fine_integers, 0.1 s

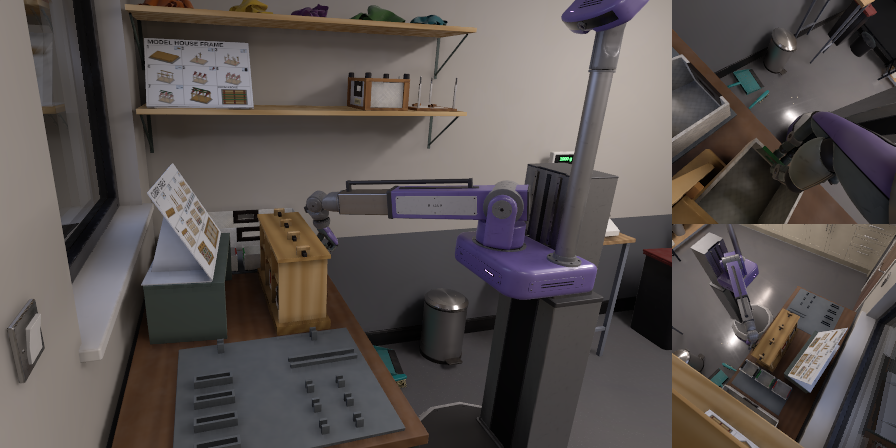R 518 -438 94, 40 4 -91, -90 -15 -40, 3, tips 15 36 123, 23 55 121, 7 54 123, -8 29 65, -17 31 56. Base. Camera 913 1125 757, -27 -91 -31, -96 27 3
51791,-43813,9398,-21453,18221,-4141,335,1542,3619,12314,2296,5541,12131,723,5367,12329,-756,2883,6464,-1663,3062,5650,0,0,0

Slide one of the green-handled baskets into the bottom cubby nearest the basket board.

51794,-43815,9397,-21449,18218,-4152,398,1444,3627,12213,2297,5689,12131,723,5461,12228,-860,2885,6460,-1653,3077,5780,-4,22,0
